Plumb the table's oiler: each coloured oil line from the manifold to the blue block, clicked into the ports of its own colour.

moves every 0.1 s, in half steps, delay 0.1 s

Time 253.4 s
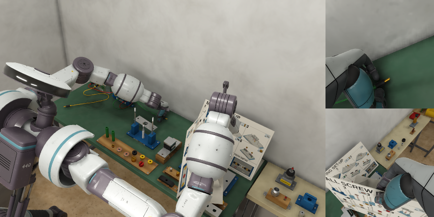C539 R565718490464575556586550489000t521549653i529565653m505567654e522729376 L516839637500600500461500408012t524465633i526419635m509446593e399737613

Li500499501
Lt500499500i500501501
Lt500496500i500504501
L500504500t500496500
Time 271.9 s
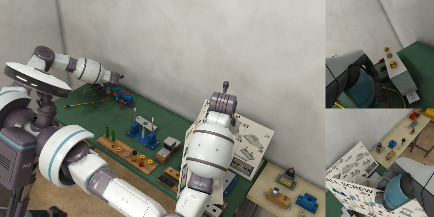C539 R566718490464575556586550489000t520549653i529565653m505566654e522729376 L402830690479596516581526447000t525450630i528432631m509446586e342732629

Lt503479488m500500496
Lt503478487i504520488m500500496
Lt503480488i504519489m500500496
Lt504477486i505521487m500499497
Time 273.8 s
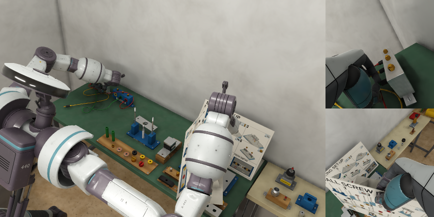C539 R565717489464575556586550489000t520549653i529565653m505566654e522729376 L404829692479596516581527448000t518448633i527432636m509444578e344733628

hold
L523504520
L527502523
L526504524
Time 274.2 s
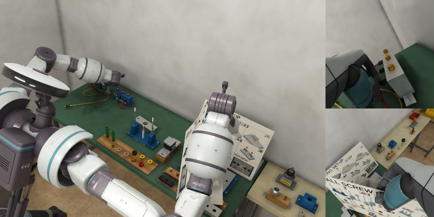C539 R565717489464575556586550489000t520549653i529565653m505566654e522729376 L404829692479596516581527448000t518448633i527432636m509444578e345733629

L524506525
L526508524
L527508523
L529508521
L531506520
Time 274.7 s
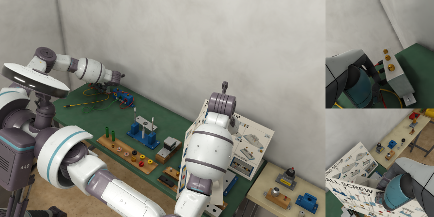C539 R565717488464575556586550489000t520549653i529565653m505566654e522729376 L404829692479596516581527448000t518448633i527431636m509444578e345734629

L529504521
L527502523
L527504523
hold
L527506523
hold
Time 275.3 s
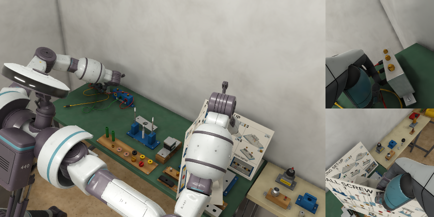C539 R565717489464575556586550489000t520549653i529565653m505566654e522729376 L404829692479596516581527448000t518448633i527431636m509444578e345734629

hold
L528504524
L530502526
L530504526
L528506527
L528508527
L530508526
L533508524
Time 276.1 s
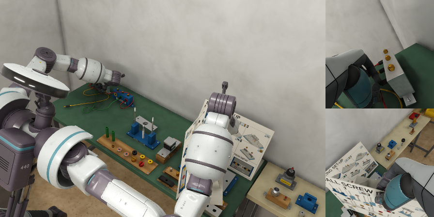C539 R564717488464575556586550489000t520549653i529565653m505566654e522729376 L404829692479596516581527448000t518448633i527431636m509444578e345734629

L533506524e528496498
L531504525
L530502526
L530504526
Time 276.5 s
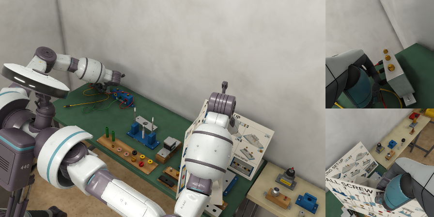C539 R564717489464575556586550489000t520549653i529565653m505566654e522730376 L404829692479596516581527448000t518448634i527431636m509444578e345733629

Rt507544476 L530506526
hold
hold
hold
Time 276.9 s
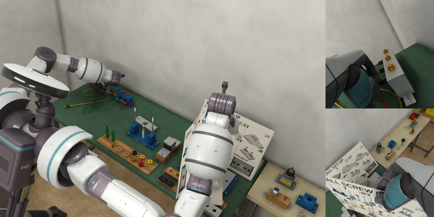C539 R564717488464575556586550489000t520549653i529565653m505566654e522730376 L404829692479596516581527448000t518448633i527431636m509444578e345733629

L511506509t510477483i505525483m500500501
L495508496t508492492i503511492m500501506
L494508495t504510498i499493498m500501507
L499506496t503516500i498486500m500502510
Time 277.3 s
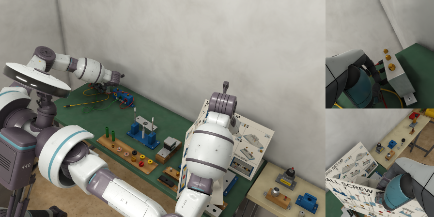C539 R566718489464575556586550488000t520549653i529565653m505566654e522730376 L403829691479596517581526447000t520449633i529432634m509445582e343733629

Lt503518502i496485502m499501509
L499498498t503511502m499500507
L495486496t502506500i499498500m500499503
L493472493499502498500t502502500i500501500e486476500
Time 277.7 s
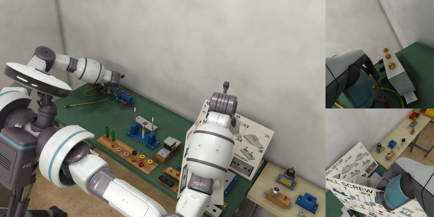C539 R566718489464575556586550488000t520549653i529565653m505566654e522730376 L403829691479596516581526447014t524466633i525417635m508446593e343733629

L485456486499508498500t501500500
L476448475499518498500t499498500i500501500
L466456468499542498500t499498500
L463462467496564498500e373452484
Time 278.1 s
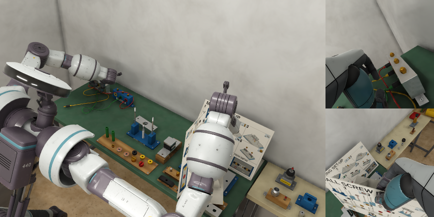C539 R566718490464575556586550489000t520549653i529565653m505566654e522729376 L400821687481597517575525439014t524466633i526418635m509446593e335727628

Re500500500 L460474466495576496500e357458474
L464480469495580496500e348474465
L464488469493582497500e345492453
L467488472494584499500e345500443
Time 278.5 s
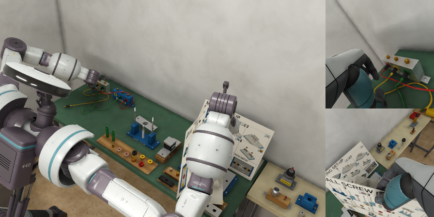C539 R565718490464575556586550489000t520549653i529565653m505566654e522729376 L393816681493598521534522409013t524466633i526418635m509446593e307719624

L468490474493582497500e351518437
L468494474493580497500e354546430
Re500494500 L469490480493578497500e366562424
L465500480494576499500e389556428
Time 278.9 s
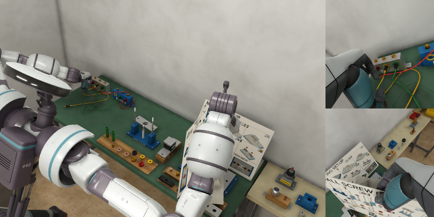C539 R566718490464575556586550489000t520549653i529565653m505566654e522729376 L387814675504598517478517404013t524466633i526418635m509446593e278722611

L471494486497568499500
L478496486497560499500
L482498488496554501500
L482500491496550501500
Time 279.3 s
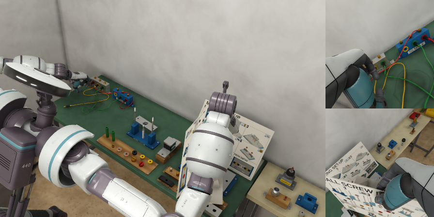C539 R565718490464575556586550489000t520549653i529565653m505566654e522729376 L382813670508599511437514423013t524466633i526418635m509446593e261729600

L482500491497548499500
L482500491497544499500
L483500492498544501500
L484502491497546502500e499510498
